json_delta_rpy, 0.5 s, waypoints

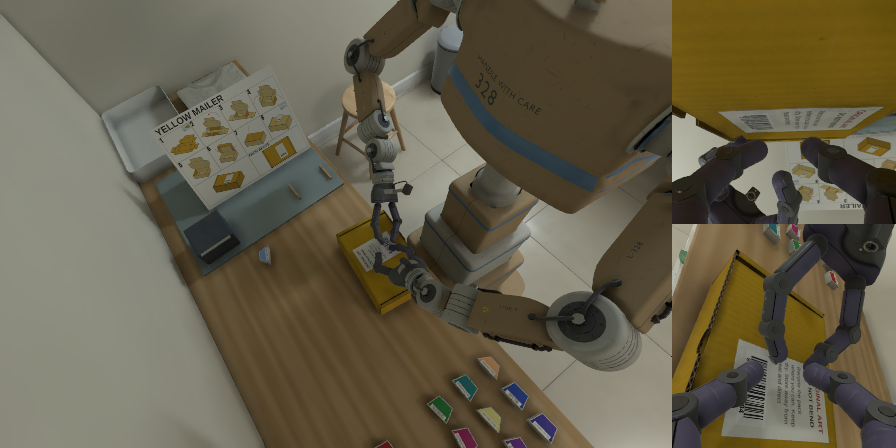R 354 -24 111, 41 77 -49, 77 1 64, 28, tips 0 -23 146, 0 22 147. L 378 6 103, -1 -82 -58, 100 -2 2, 24, tips 0 21 146, 0 -20 146. Base. Camera 589 305 950, -14 -46 -88, -87 49 -11

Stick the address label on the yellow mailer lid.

{"right": {"position": {"x": -19.4, "y": -51.1, "z": 30.5}, "grip": 0.23, "thumb": {"thumb_x": 0.0, "thumb_y": -0.2, "thumb_z": -0.1}, "index": {"index_x": 0.0, "index_y": 0.9, "index_z": -0.1}}, "left": {"position": {"x": -5.2, "y": -3.4, "z": -16.3}, "thumb": {"thumb_x": 0.0, "thumb_y": 1.0, "thumb_z": 0.6}, "index": {"index_x": 0.0, "index_y": -0.1, "index_z": 0.0}}}
